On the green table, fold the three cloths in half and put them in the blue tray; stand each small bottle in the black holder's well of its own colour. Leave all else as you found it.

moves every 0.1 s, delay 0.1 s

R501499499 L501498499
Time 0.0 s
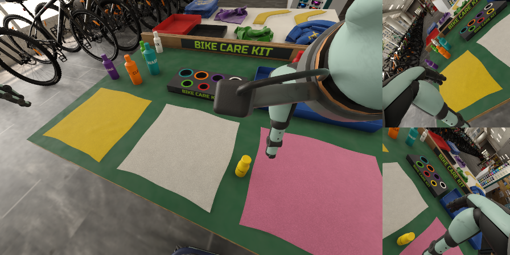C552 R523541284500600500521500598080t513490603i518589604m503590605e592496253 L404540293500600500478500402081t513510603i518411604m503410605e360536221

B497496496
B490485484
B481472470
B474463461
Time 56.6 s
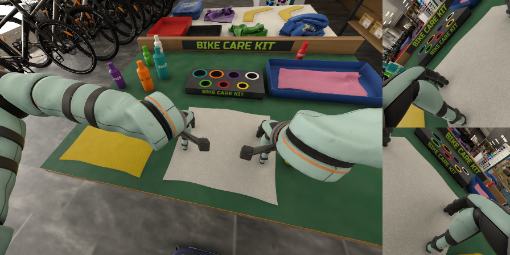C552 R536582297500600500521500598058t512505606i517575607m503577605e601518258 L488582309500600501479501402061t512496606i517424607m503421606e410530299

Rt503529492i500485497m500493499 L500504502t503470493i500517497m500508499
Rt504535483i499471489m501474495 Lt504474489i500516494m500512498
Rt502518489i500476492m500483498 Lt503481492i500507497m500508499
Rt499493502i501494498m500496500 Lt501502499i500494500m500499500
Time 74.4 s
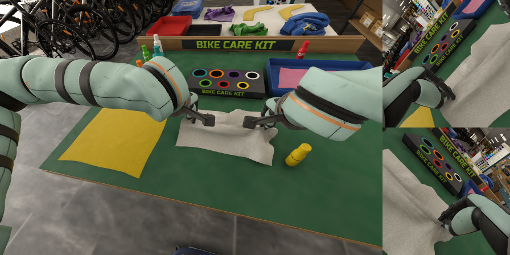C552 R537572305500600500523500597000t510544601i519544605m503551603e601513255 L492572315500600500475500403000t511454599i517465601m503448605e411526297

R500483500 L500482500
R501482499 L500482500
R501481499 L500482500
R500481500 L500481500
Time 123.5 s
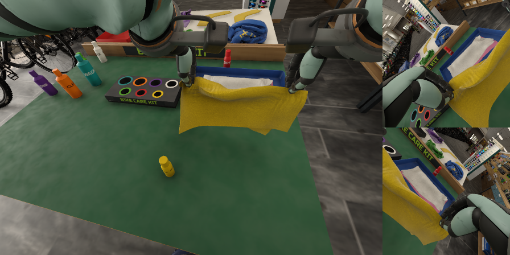C552 R539541301500600500522500598000t514542600i517555605m503551604e602498244 L492541311500600500478500402000t515458601i518449606m503445604e412506291

hold
hold
hold
R500498501 L500498501
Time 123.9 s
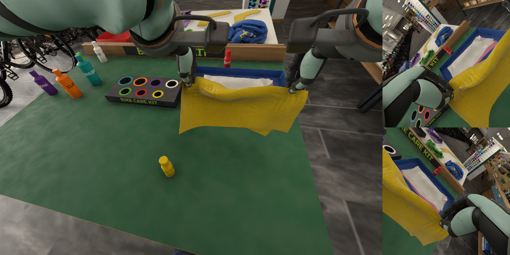C552 R539541301500600500522500598000t514542600i517555605m503551604e601498244 L492541311500600500478500402000t515458601i518449606m503445604e412506291

R501498505 L501498505
R503498511 L503498511
R505497516 L505497516
R506496521 L506496521
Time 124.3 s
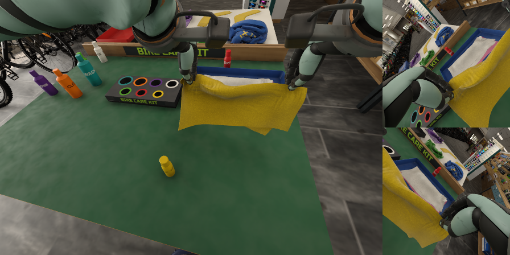C552 R540541304500600500522500598000t514542600i517555605m503551604e601498245 L493540314500600500478500402000t515458601i518449606m503445604e413507292

R507496524 L506496524
R507496524 L506496524
R507496525 L506496525
R507497525 L507496525
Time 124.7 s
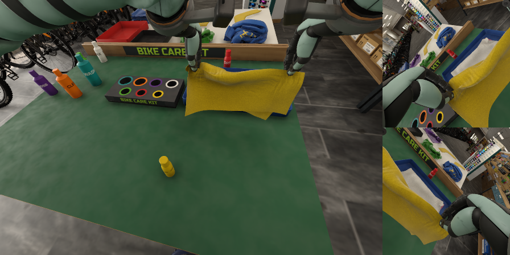C552 R543539314500600500522500598000t514542600i517555605m503551604e599499248 L495539325500600500478500402000t515458601i518449606m503445604e416509295

R506499524 L507498524
R505502520 L505502520
R504505515 L504506515
R503508511 L503509511
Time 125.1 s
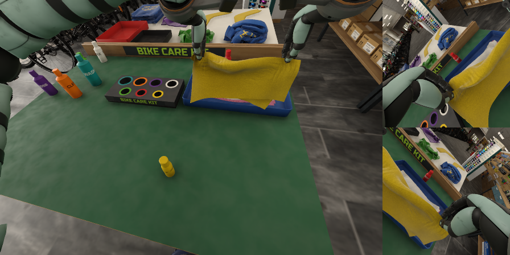C552 R545540325500600499522501598000t514542600i517555605m503551604e597501252 L498539335500600500478500403000t515458601i518449606m503445604e421512297

R502511508 L502510508
R501511507 L502511506
R501511506 L501511506
R502509506 L501509506
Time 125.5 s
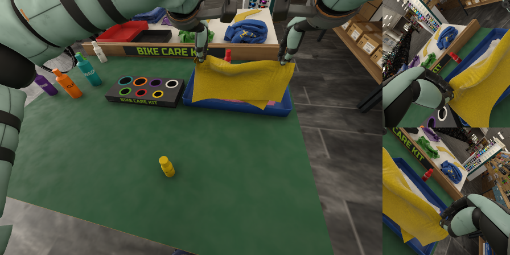C552 R546545329500600500522500598000t514542600i517555605m503551604e596504255 L499545340500600500478500402000t515458601i518449606m503445604e423516299

R502507505 L501507506
R501507505 L501506505
R501506506 L501506505
R501506506 L501507506
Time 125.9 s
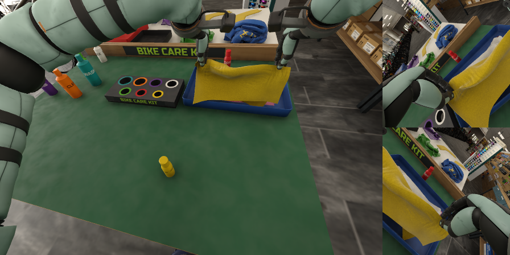C552 R547549332500600500522500598000t514542600i517555605m503551604e596507256 L500549343500600500478500402000t515458601i518449606m503445604e423519300

R501507506 L501507506
R501507505 L501507504
R501507503 L501507503
R501508501 L501507502
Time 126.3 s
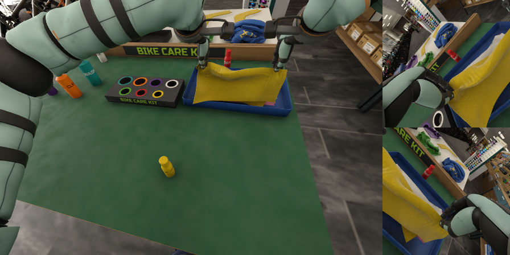C552 R548553335500600500522500598000t514542600i517555605m503551604e595509258 L501553346500600500478500402000t515458601i518449606m503445604e424521301

R500508500 L500507501
R499506500 L500507500
R500505500 L500506499
R500504499 L500504499
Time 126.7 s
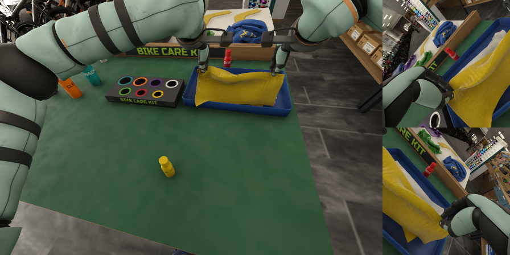C552 R548556336500600500522500598000t514542600i517555605m503551604e595511259 L501556347500600500478500402000t515458601i518449606m503445604e424523301

R500502499 L500501499
hold
hold
hold
